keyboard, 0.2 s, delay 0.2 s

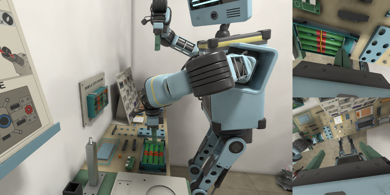R 63 12 921, 0 100 0, 14 0 99, 110. L 51 400 640, 11 99 -1, 8 0 100, 1. Base. Camera 458, 1 31 95, 100 -3 0

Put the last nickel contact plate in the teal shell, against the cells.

L> a1 f6 l2 x1
